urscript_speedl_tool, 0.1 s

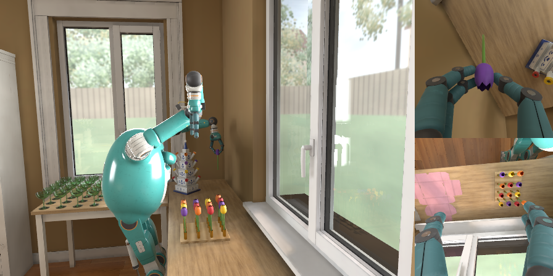R -55 99 1190, 0 100 0, -11 0 99, 126, tips 0 -75 146, 12 74 147, -12 74 147. L 73 315 2038, 14 98 -13, -90 18 39, 23, tips 0 22 145, 12 -21 146, -12 -16 146. Base. Camera 656, 0 10 99, 100 2 0

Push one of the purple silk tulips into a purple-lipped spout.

speedl(in_tool([0.000, 0.000, 0.000, 0.00, 0.00, 0.00]), a=5) # right
rq_move(0) # right
set_thumb([0.000, 0.000, 0.000]) # right
set_index([0.000, 0.000, 0.000]) # right
set_middle([0.000, 0.000, 0.000]) # right
speedl(in_tool([-0.202, 0.174, -0.100, -0.02, -0.03, -0.64]), a=5) # left
rq_move(238) # left
set_thumb([0.000, 0.000, 0.000]) # left
set_index([0.000, 0.000, 0.000]) # left
set_middle([0.000, 0.000, 0.000]) # left
set_base([0.000, 0.000, 0.00])
